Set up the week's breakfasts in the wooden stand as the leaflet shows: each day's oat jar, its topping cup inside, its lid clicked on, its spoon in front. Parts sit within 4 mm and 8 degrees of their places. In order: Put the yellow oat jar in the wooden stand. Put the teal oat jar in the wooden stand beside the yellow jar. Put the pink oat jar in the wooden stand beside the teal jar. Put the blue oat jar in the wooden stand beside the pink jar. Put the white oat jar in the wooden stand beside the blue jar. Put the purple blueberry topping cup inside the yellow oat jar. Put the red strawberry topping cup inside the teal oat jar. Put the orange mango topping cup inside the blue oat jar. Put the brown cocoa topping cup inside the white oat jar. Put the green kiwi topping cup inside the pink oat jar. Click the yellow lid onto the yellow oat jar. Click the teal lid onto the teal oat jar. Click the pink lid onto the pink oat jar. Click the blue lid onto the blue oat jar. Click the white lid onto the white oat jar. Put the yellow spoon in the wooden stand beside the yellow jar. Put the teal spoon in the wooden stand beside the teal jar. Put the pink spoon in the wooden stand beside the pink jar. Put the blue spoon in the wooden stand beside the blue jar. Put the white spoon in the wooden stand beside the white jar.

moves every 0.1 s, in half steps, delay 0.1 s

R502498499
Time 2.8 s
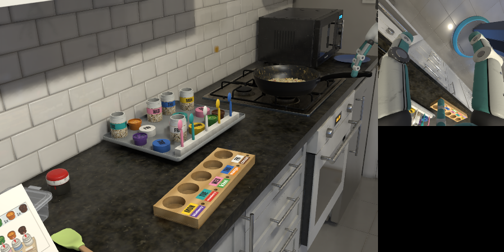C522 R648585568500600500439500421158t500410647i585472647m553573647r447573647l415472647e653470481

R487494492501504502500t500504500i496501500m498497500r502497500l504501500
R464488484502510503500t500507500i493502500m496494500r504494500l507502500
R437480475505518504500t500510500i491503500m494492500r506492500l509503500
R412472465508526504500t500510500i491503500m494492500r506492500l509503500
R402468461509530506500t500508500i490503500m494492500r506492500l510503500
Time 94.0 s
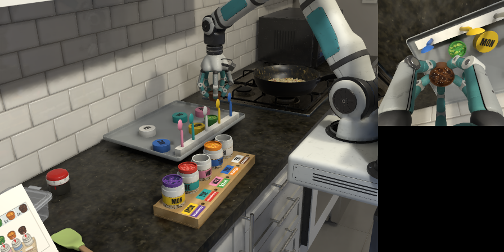C522 R520611617500600500405500532046t500470646i530491646m519526646r482524646l472491647e580508542

R499450390
R507472380
R511492375
R511512375497498499500
R512524377
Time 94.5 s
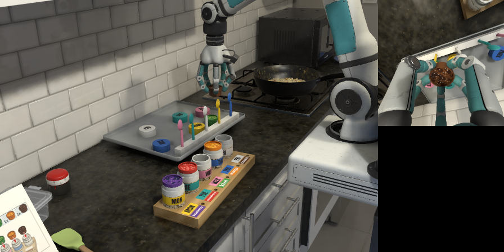C522 R520602588500600501405499531046t500470646i530491646m519526646r482524646l472491647e590500525

R512534379
R509540383498498501500
R507546387
R505546395i485503494
R504538420
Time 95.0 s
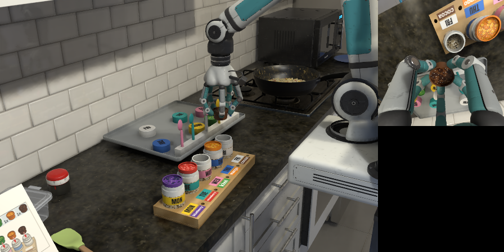C522 R522613553500600501404500529045t500470646i530491646m519526646r482524646l472491647e600497512

R504528446
R502516473
hold
hold
hold
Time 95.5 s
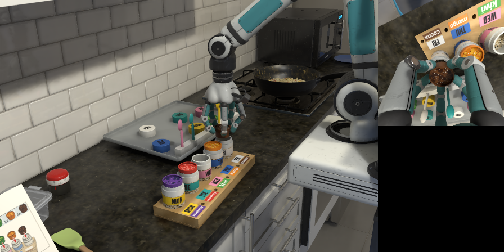C522 R522618542500600500404500529045t500470646i530490646m519526646r482524646l472491647e600497512

hold
hold
hold
R502498503
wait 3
R504500502
R507500503501500497500i484503493m491486493
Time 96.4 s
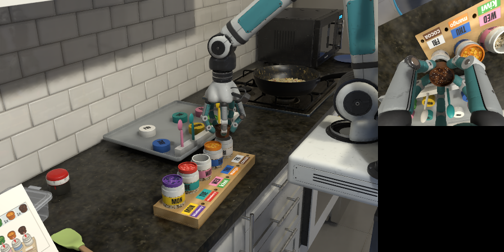C522 R522618543500600500404500529045t500470646i530490646m519526646r482524646l472491647e599497512

R507502503
R504506502
R504508502
R503508501
R503508501
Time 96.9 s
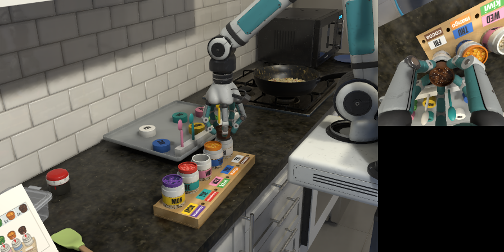C522 R523620543501600500404501529045t500470646i530490646m519525646r482524646l472491647e598497512

R503510501
R503510501
R503508501
R503508501
R503510501
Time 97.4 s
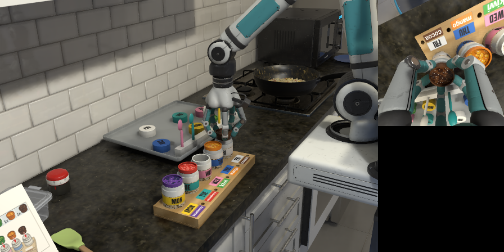C522 R523623543501600500404501529045t500470646i530490646m519525646r482524646l472491647e597497513

R503510501r508487494
R503510501
R503506501
hold
hold
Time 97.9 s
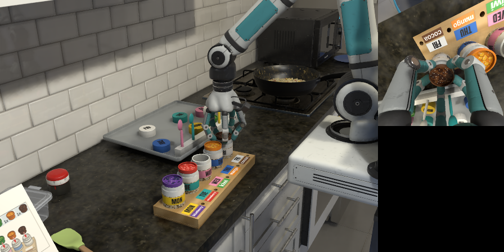C522 R523625543501600500404501529045t500470646i530490646m519525646r482524646l472491647e595497514

Rt500506498i492502497m495493498r504494498l509502497
Rt500499500i499500500m500499500r500499500l501500500
Ri501500500m500501500r500501500l499500500
R503498501r500501500
Rt500500499m500501500r500501500l499500500
R504494502t500499500i501499500m501501500r499501500
R505480508t500495500i504498500m503503500r497504500l495498500
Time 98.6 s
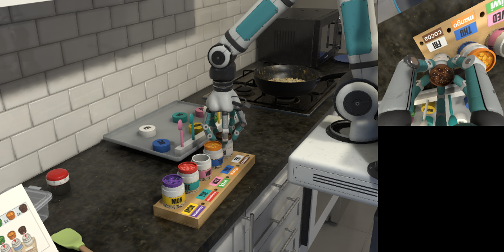C522 R523625543501600500404501529049t500468647i532490646m520527647r481526647l470491647e595497513

R506464520500498500500t500491500i509497500m505507499r495507499l490497499
R511458552t500489500i511497500m506509500r494508500l488496499
R516460582500498500500t500492500i510497500r495507500
R518460604499498498500i505498500m502503500
R518458616498498497500i501500500
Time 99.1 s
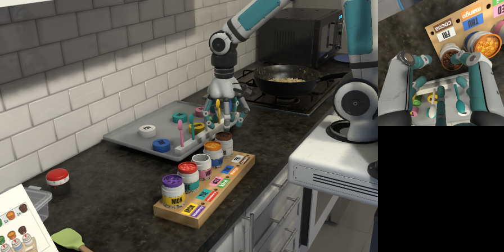C522 R525617553501600500404501528070t500457647i543486647m526535647r475534647l459487647e598497513

R516460620501496497500i498501500
R514464621501496497500
R514468621500496496500
R515478623501494494500
R518500619501492494500
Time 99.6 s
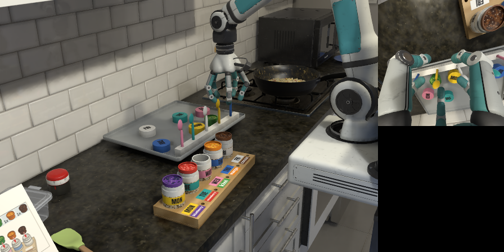C522 R529606589504600498403504524073t500455647i543486647m526536646r474536647l457487646e591500527

R522526607500492493500
R522558581500492493500
R519582557501492494500
R512578530
R505558511502498499500
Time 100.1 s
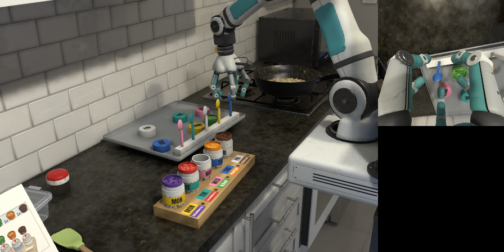C522 R534617612509600497402510517073t500455647i543486647m526536646r474536647l457487646e583507542

R503530501
R502508499
hold
hold
hold
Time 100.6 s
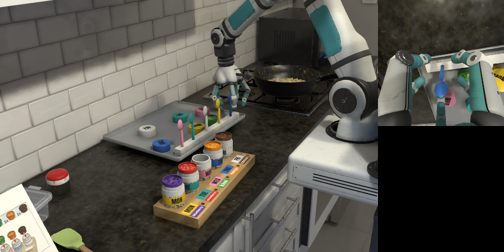C522 R535625613510599498402510517073t500455647i543486647m526536646r474536647l457487646e581509545

R502500499
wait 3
R502518499
R503536501
R498536501
R494524499
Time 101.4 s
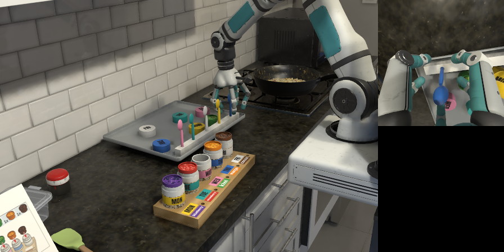C522 R535629613510599498402510517073t500455647i543486647m526536646r474536647l457487646e579511547

R489510497
R485502498
R483498499
R485498498
R494494499
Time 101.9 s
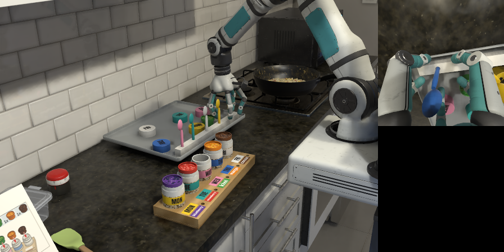C522 R531633613510599498402510517073t500455647i543486647m526536646r474536647l457487646e577513548

R503486501
R504470500
R502452499
R493426500
R483410499501500502500
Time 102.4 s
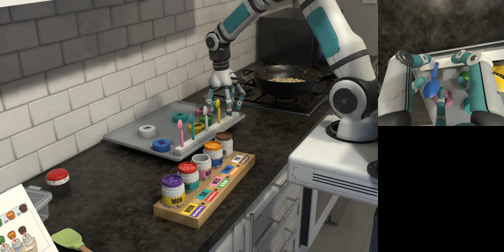C522 R530627613510599498402510517073t500455647i543486647m526536646r474536647l457487646e578511546

R466416495500498504500
R451438490501496509500
R442482482500496512500
R443522477502496511500
R457558480501498509500
